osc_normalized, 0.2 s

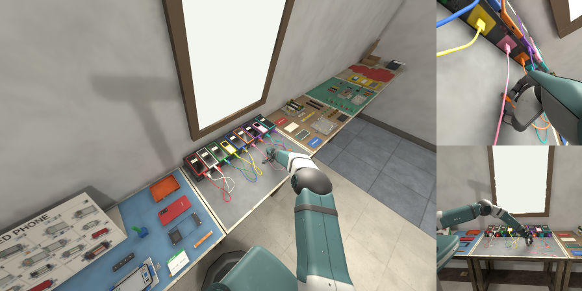R 622 472 -4, 18 -10 -98, 58 82 2, 2, tips 18 34 106, 19 58 106, 7 43 73. Base. Head 52 50. Camera -13 233 826, 40 51 -77, 79 -62 0

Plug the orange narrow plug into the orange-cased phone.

[-0.002, 0.004, -0.016, 0.000, 0.000, 0.000, 1.00, 0.000, 0.025, -0.007, 0.001, -0.017, -0.009, 0.000, 0.000, 0.000, 0.000, 0.000, 0.000, 0.000, 0.000]
